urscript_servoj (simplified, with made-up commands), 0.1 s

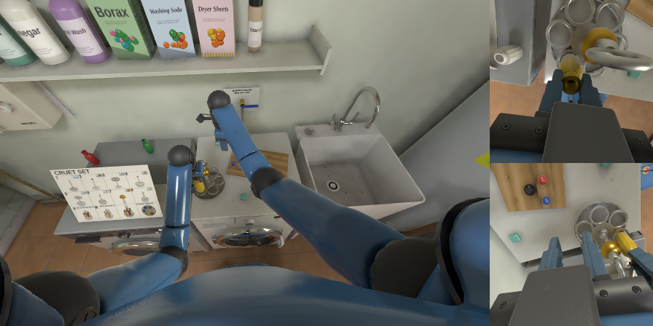R joints -25 47 64 0 -111 123, 624 36 287, 0 -1 -100, -99 15 0, 30. L joints -7 10 110 -1 -109 6, 510 172 205, 17 0 -98, 0 -100 0, 26. Torso joints 839. Base. Camera 102 -5 904, 56 -5 -83, -8 -100 0
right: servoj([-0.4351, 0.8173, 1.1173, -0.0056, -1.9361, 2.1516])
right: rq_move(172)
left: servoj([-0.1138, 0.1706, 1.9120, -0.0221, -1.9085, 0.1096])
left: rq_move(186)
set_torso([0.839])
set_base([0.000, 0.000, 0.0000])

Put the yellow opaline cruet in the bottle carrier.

left: servoj([-0.1144, 0.1693, 1.9087, -0.0266, -1.9039, 0.1082])
left: rq_move(255)
set_base([0.000, 0.000, -0.0002])
